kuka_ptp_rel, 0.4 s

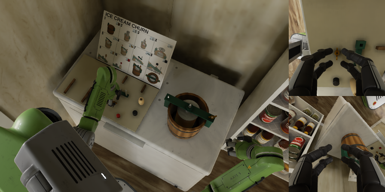R joints 18 -3 73 51 153 140 -23, 573 -243 277, 27 36 -89, -80 60 0, 22, tips 18 -19 147, 18 19 147, -18 19 147, -18 -19 147. L joints 24 -14 49 64 137 124 -54, 441 360 54, 0 -1 -100, 97 23 0, 20, tips 19 18 147, 18 -18 146, -18 -18 146, -18 18 146. Torso joints 834. Base. Camera 97 -167 1370, 32 29 -90, 66 -75 0

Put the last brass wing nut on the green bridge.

R: GRIP(21.6)
L: PTP_REL {A1 -0.32, A2 0.17, A3 -0.24, A4 -0.08, A5 0.14, A6 -0.24, A7 0.46}
L: GRIP(20.0)
